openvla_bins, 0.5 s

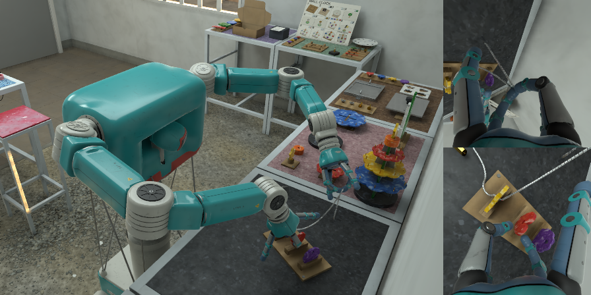R 192 252 1037, 37 65 66, 47 48 -74, 22, tips 0 -18 124, 96 0 109, 0 18 123, -95 0 110. L 344 126 1066, 20 94 -27, 96 -13 25, 0, tips 0 4 112, 75 0 122, 0 -5 113, -75 0 122. Base. Camera 817, 3 -85 -53

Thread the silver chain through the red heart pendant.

130 132 132 128 128 128 45 128 128 128 128 128 128 128 128 128 128 128 128 128 128 128 128 128 128 1 128 128 128 128 128 128 128 128 128 128 128 128 128 128 128
